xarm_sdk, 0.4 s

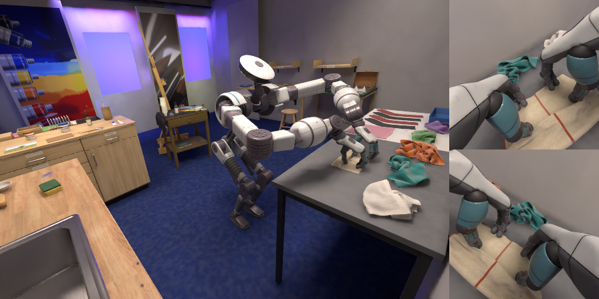R 770 80 822, -2 14 -99, 99 13 0, 40, tips 21 29 154, 30 87 155, 6 90 154. L 776 201 823, -4 -14 -99, -99 16 2, 42, tips 22 -27 153, 30 -90 154, 6 -89 154. Base. Camera 1107 -1068 1407, -72 57 -41, 65 76 -8
right.set_servo_cartesian([769.6, 79.6, 822.0, 180.0, -7.9, 97.6])
right.set_gripper_position(284)
right.move_thumb(21.4, 28.7, 153.5)
right.move_index(29.9, 87.4, 154.8)
right.move_middle(5.5, 90.2, 153.9)
left.set_servo_cartesian([775.7, 200.7, 823.0, 178.7, -8.1, -98.8])
left.set_gripper_position(302)
left.move_thumb(21.6, -26.7, 153.3)
left.move_index(30.0, -89.8, 154.4)
left.move_middle(5.6, -89.0, 154.3)
base.move(0.0, 0.0, 0.0)

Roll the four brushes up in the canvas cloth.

right.set_servo_cartesian([763.5, 79.3, 820.7, 180.1, -8.0, 97.6])
right.set_gripper_position(372)
right.move_thumb(21.4, 24.6, 153.5)
right.move_index(29.9, 91.6, 154.8)
right.move_middle(6.3, 100.3, 154.6)
left.set_servo_cartesian([770.2, 202.3, 821.8, 179.1, -8.4, -98.8])
left.set_gripper_position(347)
left.move_thumb(21.6, -23.9, 153.4)
left.move_index(30.0, -91.3, 154.4)
left.move_middle(5.6, -93.9, 154.2)
